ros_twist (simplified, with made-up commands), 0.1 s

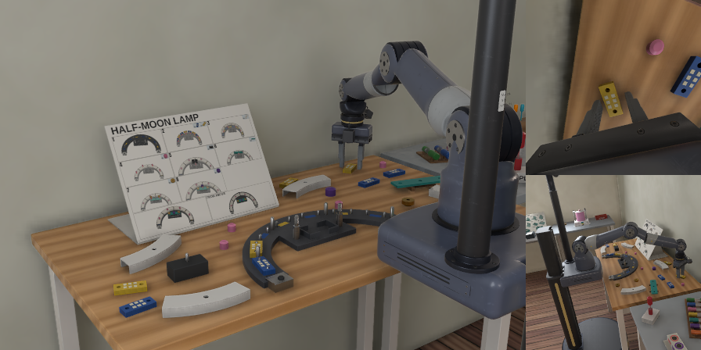R 693 -225 20, 1 0 -100, -83 -56 0, 43. Base. Camera -697 984 612, 80 -51 -32, -55 -84 -1

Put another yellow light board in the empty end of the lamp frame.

twist: {linear: {x: -0.001, y: 0.011, z: -0.015}, angular: {x: 0.00, y: 0.00, z: 0.00}}
gripper: {position: 0.043}
cmd_vel: {linear: {x: 0.000, y: 0.000}, angular: {z: 0.00}}
